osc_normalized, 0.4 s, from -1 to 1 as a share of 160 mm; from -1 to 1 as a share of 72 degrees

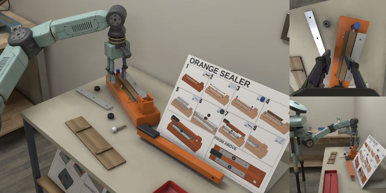R 756 -75 947, 1 0 -100, 97 -23 1, 42. Base. Camera -86 -970 1630, 63 56 -53, 68 -73 3

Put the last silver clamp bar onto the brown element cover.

[-0.353, 0.310, -0.155, 0.001, 0.003, 0.139, 0.30, 0.000, 0.000, 0.000]
